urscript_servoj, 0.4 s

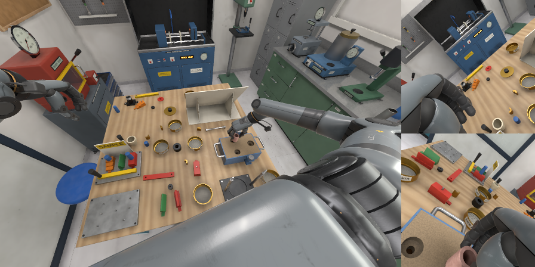R joints 11 76 -34 92 115 -53 -78, 454 -392 1000, 1 1 -100, 32 95 1, 27, tips 16 24 124, 25 67 125, 6 67 124, -14 43 56. L joints 38 74 -21 129 67 -80 41, 546 216 1346, 1 0 -100, -97 26 -1, 26, tips 16 -25 124, 25 -68 124, 6 -68 125, -13 -40 67. Torso joints 902. Base. Head -22 54. Camera 118 -28 1647, 54 -22 -81, -38 -92 0
servoj([0.1858, 1.3258, -0.5930, 1.6125, 2.0002, -0.9198, -1.3667]) # right
rq_move(184) # right
set_thumb([0.016, 0.024, 0.124]) # right
set_index([0.025, 0.067, 0.125]) # right
set_middle([0.006, 0.067, 0.124]) # right
set_ring([-0.014, 0.043, 0.056]) # right
servoj([0.6613, 1.2928, -0.3714, 2.2494, 1.1711, -1.3883, 0.7219]) # left
rq_move(185) # left
set_thumb([0.016, -0.025, 0.124]) # left
set_index([0.025, -0.068, 0.124]) # left
set_middle([0.006, -0.068, 0.125]) # left
set_ring([-0.013, -0.040, 0.067]) # left
set_torso([0.902])
set_base([0.000, 0.000, 0.0000])
set_head([-0.3900, 0.9443])

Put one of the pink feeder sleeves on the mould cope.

servoj([0.2050, 1.2811, -0.6083, 1.5694, 1.9780, -0.9238, -1.3775]) # right
rq_move(223) # right
set_thumb([0.018, 0.038, 0.120]) # right
set_index([0.024, 0.059, 0.123]) # right
set_middle([0.006, 0.062, 0.122]) # right
set_ring([-0.013, 0.042, 0.057]) # right
servoj([0.6604, 1.2933, -0.3707, 2.2494, 1.1715, -1.3878, 0.7216]) # left
set_thumb([0.017, -0.025, 0.124]) # left
set_base([0.000, 0.000, -0.0001])
